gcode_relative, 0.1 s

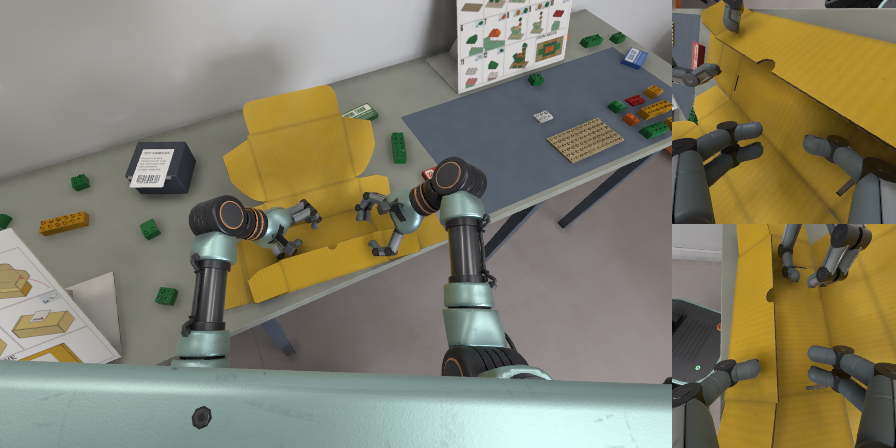R 467 -51 44, -3 64 -77, 92 32 23, 45, tips 0 -32 128, 12 31 131, -12 31 131. L 467 78 29, 32 -55 -77, -58 53 -62, 38, tips 0 27 128, 12 -28 131, -12 -28 131. Base. Head 2 60. Camera 114 1 683, 50 2 -86, 3 -100 0

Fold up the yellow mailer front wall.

T1 G91 G1 X0.4 Y0.3 Z-0.7 A0.0 B0.0 C0.0 S30.7
T2 G91 G1 X-0.3 Y0.1 Z0.2 A0.0 B0.0 C0.0 S52.5
